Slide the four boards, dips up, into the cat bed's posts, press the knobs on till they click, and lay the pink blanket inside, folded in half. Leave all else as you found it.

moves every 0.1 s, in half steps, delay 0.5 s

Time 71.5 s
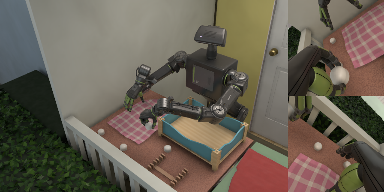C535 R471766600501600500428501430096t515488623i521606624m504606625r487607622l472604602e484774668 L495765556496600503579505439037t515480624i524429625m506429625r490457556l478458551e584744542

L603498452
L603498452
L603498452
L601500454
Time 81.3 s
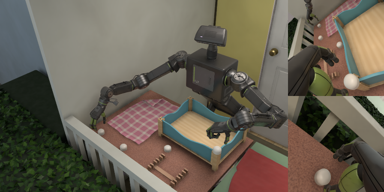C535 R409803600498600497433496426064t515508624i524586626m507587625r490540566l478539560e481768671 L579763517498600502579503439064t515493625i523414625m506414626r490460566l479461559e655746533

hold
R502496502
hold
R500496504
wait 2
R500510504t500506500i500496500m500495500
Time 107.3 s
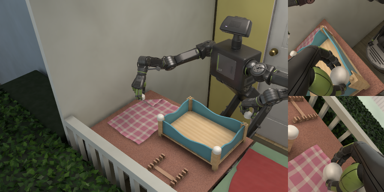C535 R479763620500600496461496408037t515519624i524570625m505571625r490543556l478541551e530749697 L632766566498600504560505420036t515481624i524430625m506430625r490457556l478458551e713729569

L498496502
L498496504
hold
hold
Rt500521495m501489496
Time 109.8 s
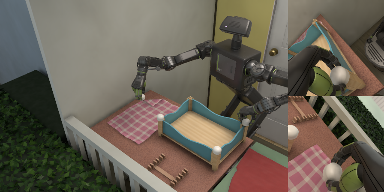C535 R479763620500600496461496408037t514519624i524570625m507571625r490543556l478541551e530749697 L632780568498600503560504420036t515481624i524430625m506430625r490457556l478458551e715727570

Rt503522495m499489496 L502520502r500500499
L502522502
L502522500t505452478i496523492
hold
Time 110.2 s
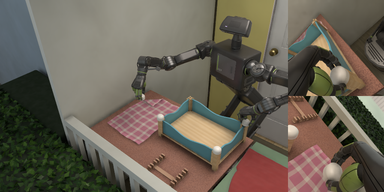C535 R479763620500600496461496408037t514519624i524570625m507571625r490543556l478541551e530749697 L632781568497600503561504421035t516480624i524430625m506430625r490457556l478458551e715727570

hold
hold
L502518500
hold
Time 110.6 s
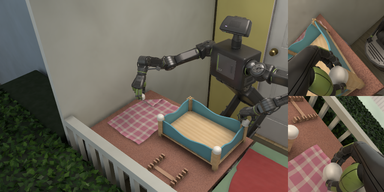C535 R480763621500600496461496408037t515519624i524570625m506571625r490543556l478541551e530749697 L632782568497600502560504420033t516480624i525432625m504431624r490457556l478458551e715727570

hold
L504506502t505455481i497521493m501524491l500500499
L504498502t504462486i497517495m501520493
L502496502t502470491i497513497m501517495r499499499
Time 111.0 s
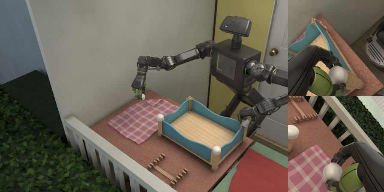C535 R479763621500600496461496408037t515519624i524570625m506571625r490543556l478541551e530749697 L631782568497600502560504420033t516479624i524432625m504431624r490457556l479458551e714727570

Lt501478495i498510498m501513496r499499498l500500499
L504492504t500487498i499506499m501509498
L502488504t500490498i499505499m501508498r500500499
L502484504t500492499i499504499m501507498r500500501l500500501
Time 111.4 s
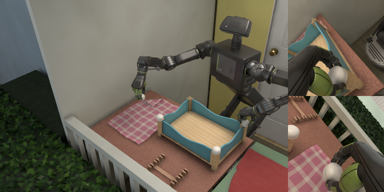C535 R479763620500600496461496408037t515519624i524570625m506571625r490543556l478541551e530749697 L631782568497600503560504420034t516479624i525432625m505430625r490457556l478458551e714727570

L502480502t500493499i499503499r500501502
Lt501494499i499503499m501507498r500501502l501501502
L502486504t501494499i499503499m500507498r500501503l501501502
L502490504t501494499m500507498r500501503l501501503
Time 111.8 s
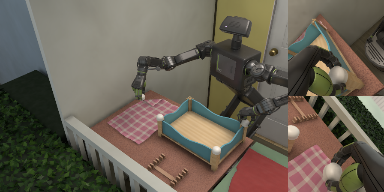C535 R479763620500600496461496408037t515519624i524570625m506571625r490543556l478541551e530749697 L631782568497600503561504420035t515480625i524431626m505429626r490456554l478458550e714727570

Lt501495499i500502500r500501503
R504498504 L500490502t501496500i500501500m500505499
R519498507500494500500 L500478502t500499500m500502500r500500499l500500499
R535498511500488500500 L500462502t499501500i500499500m500499500
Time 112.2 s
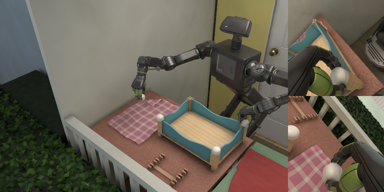C535 R479763620500600496461496408037t515519624i524570625m506571625r490543556l478541551e530749697 L632780568498600503561503420038t515482625i524430625m506428627r490458557l478459552e715727570

R561496515500480500500 L502444504t499504500i500496500m500496500
R584496520500472500500 L500432504t500512500i500486500m500485499r500500502l500500502e496512494
R596496525500466500500 L500440502t500511500i500485500m500485499r500502503l501501504e493516492
R604496526500464498500 L500456502t500507500m500490499r500503504l500500503
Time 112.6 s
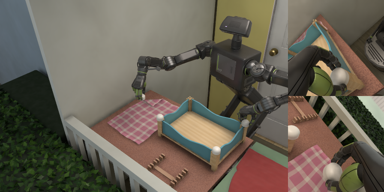C535 R481763621500600496462496407037t515519624i524570625m506571625r490543556l478541551e530750698 L632778568498600503561503420038t516482625i524430625m506428627r490458559l478459554e715727570

R606498526500464498500 L500476502r500502503l500500502
R608496526500462498500 Lr500500502l500500502
R608496526500462498500 Lr500500502
R606496526502462498500 Lr500500502
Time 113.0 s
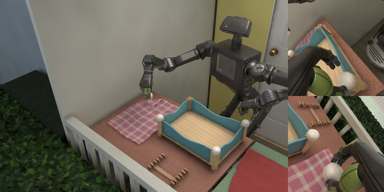C535 R497763624499600496481496402037t515519624i524570625m506571625r490543556l478541551e530758704 L632766568498600502560503420059t515491625i524418626m506417626r490459560l478460555e714729569

R608496526502462498500 Lr500500502l500500501
R608496524500462500500e503508510 L500498504
R608496526500462498500e499500514 Lr500499501
R604496526500464498500e500502502 Lr500499501l501501501
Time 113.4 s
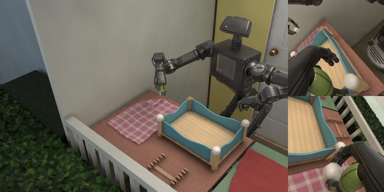C535 R519762629501600495507495400037t515519624i524570625m506571625r490543556l478541551e531765709 L632763568498600502560503420065t515493625i524414625m506413626r490461563l478460557e713730568

R596498523500466498500e502502494
R582500520500470498500e498492498
R555508514500480498500e497494508
R527520508
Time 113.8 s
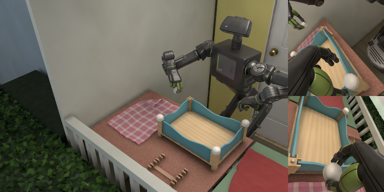C535 R542762634501600496534496406037t515519624i524570625m506571625r490543556l478541551e531767711 L632763568498600502560503420065t515493625i524414625m506413626r490460565l478460558e713729568

R508516505
Rt501522495
hold
hold
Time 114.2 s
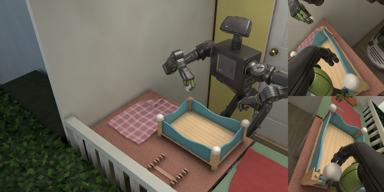C535 R559763638502600496553496415037t515519624i524570625m506571625r490543556l478541551e531767712 L632763568498600502560503420065t515493625i524414625m506413626r490460566l479461559e713729568

R498512502
R496526502500500498500
R496534502500500496500
R496536502
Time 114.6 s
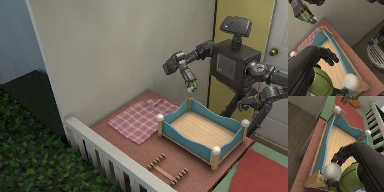C535 R560765638503600496553496416037t515519624i524570625m506571625r490543556l478541551e532768713 L632763568498600502560503420065t515493625i524414625m506413626r490460566l479461559e713729568

R498532502
R500526504
R500518504
R500514502
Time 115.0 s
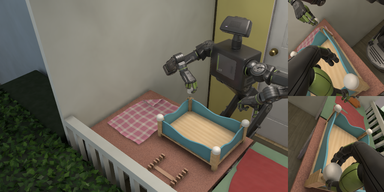C535 R560770638504600497553495416037t515519624i524570625m506571625r490543556l478541551e533771715 L632763568498600502560503420065t515493625i524414625m506413626r490460566l479461559e713729568

R500512502
R500512502
hold
R502502502
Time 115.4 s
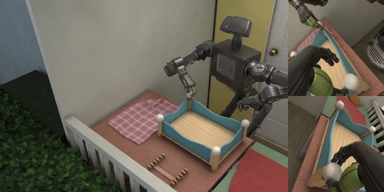C535 R559776638504600497553495416037t515519624i524570625m506571625r490543556l478541551e534775718 L632763568498600502560503420065t515493625i524414625m506413626r490460566l479461559e713729568

hold
hold
R500504502t502528493i498487497m500488496
R500510502t504542485i497480493m500481492r500500501
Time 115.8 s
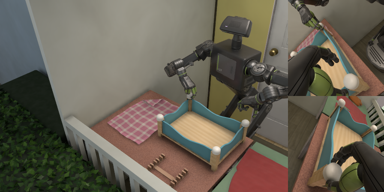C535 R559779638504600497553495415037t515519624i524570625m506571625r490543556l478541551e535776719 L632763568498600502560503420065t515493625i524414625m506413626r490460566l479461559e713729568

R502514502t505548479i497476491m499477490
R502514502t506550479i497475491m499476490r500501500
R500520502t506550478
R500522500500500498500
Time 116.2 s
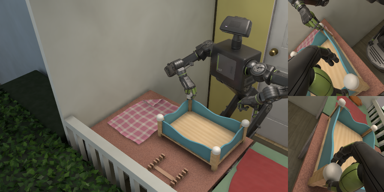C535 R559779638504600497553495415036t515519624i524570625m506570625r490543556l478541551e535776719 L632763568498600502560503420065t515493625i524414625m506413626r490460566l479461559e713729568

R498516500
R498516500
hold
hold
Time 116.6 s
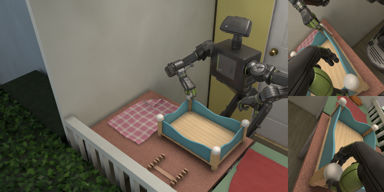C535 R560781638504600496553495415033t516520624i523567624m505568624r490543556l478541551e536778720 L632763568498600502560503420065t515493625i524414625m506413626r490460566l479461559e713729568

R500506502t503543482i498482494m501482493r500500499
R502498502t502536488i499486496m501485495l500501499
R502496502t500528492i499490497m501489496r500501498
Rt499519496i499494499m500493498l500501499
R502492504t498514498i499496500m500495499
R502486502t499511498i499497500m500496499
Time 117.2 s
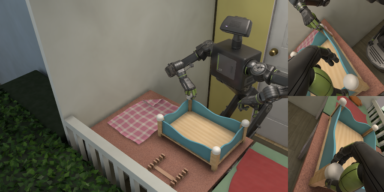C535 R560781638505600496553494415033t517520624i523567624m505569624r490543556l478541551e536778720 L632763568498600502560503420065t515493625i524414625m506413626r490460566l479461559e713729568

R502482502t499509498i500498499m500497499r500499501l501499501
R502480502t499508499r500499502l501499502
Rt499507499i500498499r500499503
R500490502t500508499i500499500m500497499r500499503l501499503
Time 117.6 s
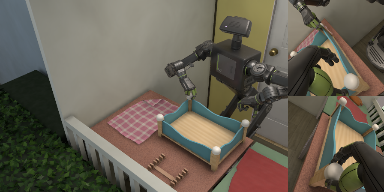C535 R560781638505600496553494415035t517519625i524568625m506570625r490544555l477543550e536778720 L632763568498600502560503420065t515493625i524414625m506413626r490460566l479461559e713729568

Rt501507499r500499503
Ri499500500l501499503
Rr500499502
Rt500505499m500498499 Lt500504500i500495500m500496500
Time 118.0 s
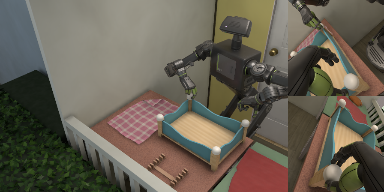C535 R560779638505600496553494415037t516517625i524568625m506571625r490543557l478542551e535776719 L632763568498600502560503420065t515493625i524414625m506413626r490460566l479461559e713729568

R498484502t500502500i501500500m500499500r500500499l500500499 L487498509500496500500t500505500m500495500
R496468502t500499500m500501500 L467498517500488500500
R480448506t500496500i501503500m500504500 L440498527500480500500
R459436511500502500500t499487499i500516500m500515500r500500502l500500502 L419500536500474500500
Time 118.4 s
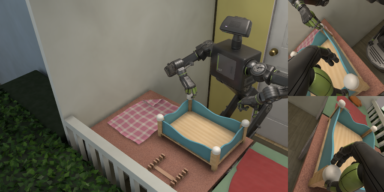C535 R560778638505600496553494416038t517517625i523568625m506570625r490542560l479540554e535776719 L632763568498600502560503420065t515493625i524414625m506413626r490460566l479461559e713729568

R443450514502514500500t499484499i500522500m500520500r500500503l500500503 L403500544500468500500
R437474515502528500500t499489500r500500504l500500503 L395498546500464500500
R421492518502534502500r500500502 L395498548500462502500
R403496522502536502500r500500502l500500502 L395498548500462502500e397538470
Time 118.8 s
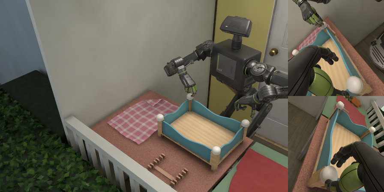C535 R558772638505600496553494416039t517516625i524569625m506571625r490542559l478540554e533772717 L625763570498600502567503426074t515498625i524409625m506409626r490460566l479461559e710732565

R395498522502536502500m501501500r500500502 L395498548500464500500e390528475
R391500523500536502500 L393500548500464500500
R392500525500534502500r500499501 L395502548500462500500
R392498525500534502500r500499501l501499501 L397498548500462500500
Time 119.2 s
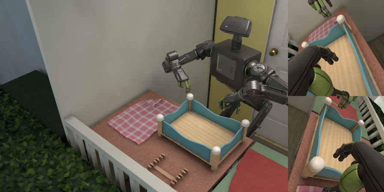C535 R544765641504600497538495408073t516502624i524590625m506591625r490542563l478540557e530767721 L603764579498600502583502445075t515498625i524409625m506408626r490460566l479461559e692744556

R391498523502536502500 L395500548500462500500
R393498522502536502500 L395500546498462500500
R395498522502534502500 L397502544498464500500
R393498522500534502500 L397502544500464500500
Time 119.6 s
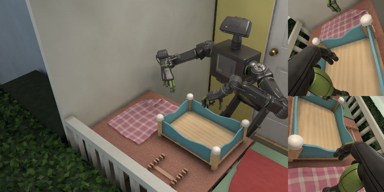C535 R521765646503600497513496401074t515502624i524591625m507591625r490541565l478540558e529764728 L581764589498600501595502469075t515498625i524409625m506408626r490460566l479461559e666749552

R395500520500536504500 L397502544500462498500
R399500520502536504500 L399502544498462498500
R415506517502534502500 L399502542498464500500
R431514511502534502500 L399502542498464500500
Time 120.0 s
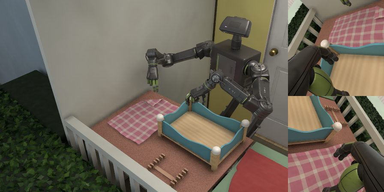C535 R497765650502600498487498401074t515502624i524591625m507592625r490541566l479539559e528760729 L558764599498600501600502496075t515498625i524409625m506408626r490460566l479461559e639748557

R444542508500524502500 L401502542498462500500
R452572508 L405504540500460500500e421472592
R468592504 L420510530500462500500
R488592501 L440516523498464500500e450474578
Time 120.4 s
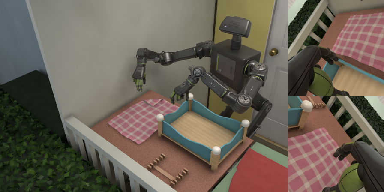C535 R477766655502600498464499407074t515502624i524591625m507592625r490541566l479539559e527756727 L538764607499600500598501520075t515498625i524409625m506408626r490460566l479461559e621746566

R502576498 L449544518498476500500e465482563
R506550498e504514502 L453572516e476490550
R506524498e504512500 L467592511e485506533
R504508500 L486598503e493532517
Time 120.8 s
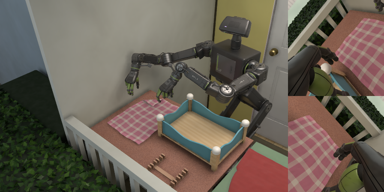C535 R464780657501600498452499412074t515502624i524591625m507592625r490541566l479539559e528759725 L514766617500600500588500548075t515498625i524409625m506408626r490460566l479461559e598740589

L500584498e498542506
L504556498e498528504
L506530498
hold
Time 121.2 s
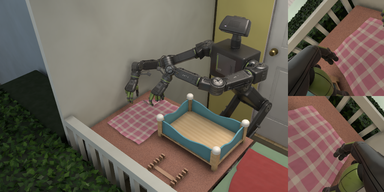C535 R464793657501600498452499412074t515502624i524591625m507592625r490541566l479539559e530764726 L503779622500600500582500557075t515498625i524409625m506408626r490460566l479461559e592737599

L504500500
hold
hold
hold
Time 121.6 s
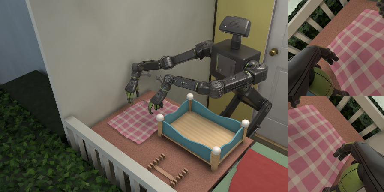C535 R464793657501600498452499412074t515502624i524591625m507592625r490541566l479539559e530765726 L503793621500600500582500557075t515498625i524409625m506408626r490460566l479461559e593743600

L504498498
R506496498 L506498496500498500500
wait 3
R502514500 L504514498
R502534500 L504532496
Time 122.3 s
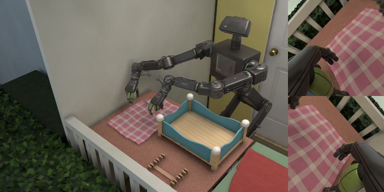C535 R464793657501600498452499412074t515502624i524591625m507592625r490541566l479539559e530765726 L503793621500600500582500558075t515498625i524409625m506408626r490460566l479461559e593744599

R504554498 L503554492
R504564498500498502500 L501566492
R504562498 L503564492
R502550500 L504552494
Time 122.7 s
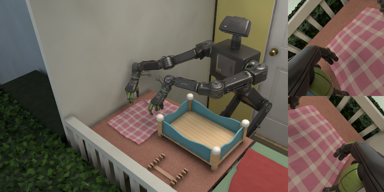C535 R464793657501600498452499412074t515502624i524591625m507592625r490541566l479539559e530765726 L503794621500600500581500558075t515498625i524409625m506408626r490460566l479461559e593744599

R502536500 L504538498
R504530500 L504532500
R504526500 L504528500
R504522500 L502524500
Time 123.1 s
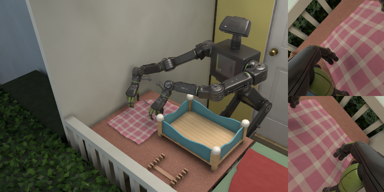C535 R464806656500600499453499412074t515502624i524591625m507592625r490541566l479539559e532771726 L503806620501600500581500558075t515498625i524409625m506408626r490460566l479461559e593752600

R502512500 L502514500
hold
R502506500t499501500 Lt501499500i500501500m501501500r500500499l500500499
Ri499501501 Lr500500498
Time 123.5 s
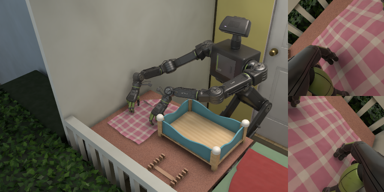C535 R464814656500600499453499412074t515502624i524591625m507592625r490541566l479539559e533773725 L504814619500600500581500558075t515498625i524409625m506408626r490460566l479461559e594755601

Rt499506500i499493500m500495500 Lt501496500i500502500m501502500l500500498
R504502500i500494500 L504500500t501487500i500507500m500507499r500500497l500500498
Rt500506500i500496500m500495500 L502498500t501477499i499511500m500511498r500500497l501500498
R502500502t500501500i500494500m500495500 L502498500t501472498i499514500m500515498r500500497l501499498
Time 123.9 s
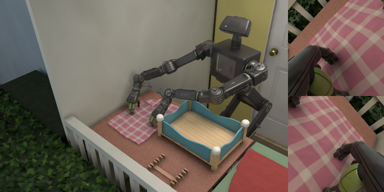C535 R464817656500600499453499412074t515501624i524590625m507591625r490541566l479539559e534774724 L503817619500600500581500558075t515498625i524409625m506408626r490460566l479461559e594757602

Rm500495500 Lt501475496i499515499m500514498r500500497l501499498
Ri500495500m500495500 Lt502479495i499516498m500514498r500500497l500500498
Ri500495500m500495500 Lt501484495i499516497m500513498l500500498
Ri500495500m500495500 Lt501488497i500514498m500511499r500499497l500500498
Ri500495500m500495500 Lt500492498i500511498m500509499l500499498
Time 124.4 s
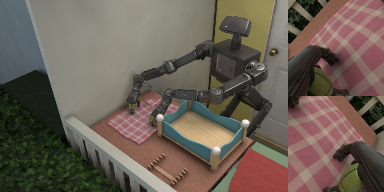C535 R464817656500600499453499412070t515502624i524586625m507588625r490541566l479539559e534774724 L503817619500600500581500558055t515486625i523416625m506416624r490460562l479461556e594757602

Ri500495500m500495500 Lt500493498i500509498m500508499l500499498
Ri500495500m500495500 Lt500492497i499509498m500507499r500499499
Ri500495500m500495500 Lt500491497i499509498m500507499l500499499
Ri500495500m499500500 Lt500490497i499510498m500507499r499499499
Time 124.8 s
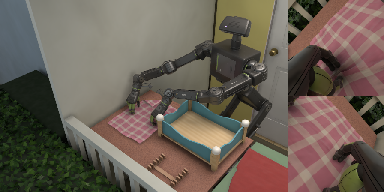C535 R464816656500600499453499412066t515501624i524581625m507584625r490541566l479539559e534774724 L503817619500600500581500558012t517461619i522434623m506434622r490460559l479460554e594757602

Ri500495500 Lt501489496m499507498r499499499
Ri500495500 Lt501487495i499511497m499508497
Ri500494500m500501500 Li498511497m499509497r500499499
Ri500494500 Li498511497
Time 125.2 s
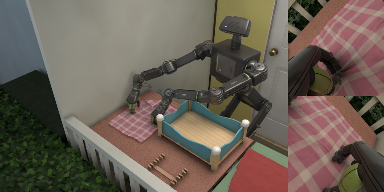C535 R464816656500600498453498412062t515501624i524575625m507580625r490541566l479539559e534774724 L503817619500600500581500558004t517458620i523439624m506440622r490459557l478459552e594757602

Ri499493499 Lt501486494i498512496m500509496
Ri499493499 Lt501485494m500509496
Ri499493499 Li498512496
Ri500494500 Lm500509496
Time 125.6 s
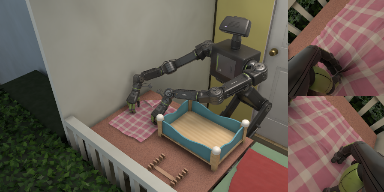C535 R464816656500600498453498412060t515501624i524572626m506580625r490541566l479539559e534774725 L503817619500600500581500558002t517458621i524440624m506442623r490458556l478458551e594757602

Ri500495500 Lt501484494i498513496
Ri500494500 Lm499510496
R504502502i500493499
Ri500492499 Lt501483493i498514495m499511495
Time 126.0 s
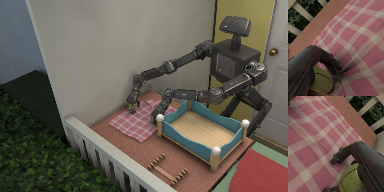C535 R464816656500600498453498412057t515502624i524566625m506580625r490541566l479539559e534774725 L503817619500600500581500558002t517458621i523441625m506443624r490457556l478458551e594757602

Rt500504501i499496499m500499500
Rt500515500i498492497m500495499r500500499l500500499 Lt501482492i498514495m500511495
Rt501525499i497488495m500490498r500500497l500500497
Rt502530497i497486495m499488497
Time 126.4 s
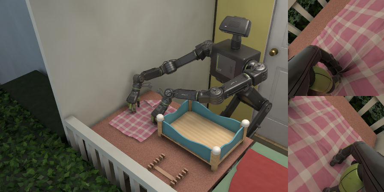C535 R464816656500600498453498412055t515502624i524563626m506581625r490541566l479539559e534774725 L503817619500600500581500558001t517458622i523441626m506443624r490457556l478458551e594757602

Rt502528496i498488497m499488498r500500497l501501497 Li498515494
Rt502524495i499489498m500489498r500500497l501501498
Rt501517496i498489498m500490499l501501498
Rt501515496i497489497m500491499r500500497l500500498
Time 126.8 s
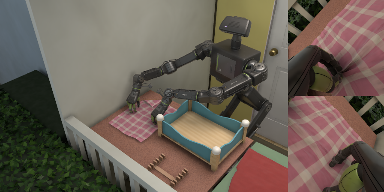C535 R464816656500600498453498412046t515506624i523557625m506578625r490541565l479539559e534774725 L503817619500600500581500558001t517458622i523441626m507443625r490457556l478458551e594757602

Rt501517495m500493499l500500498
Rt502518494m500493499r500501497l500500498 Lm498511495
Rt501519494i496492496m500493499l500501498
Rt501519494
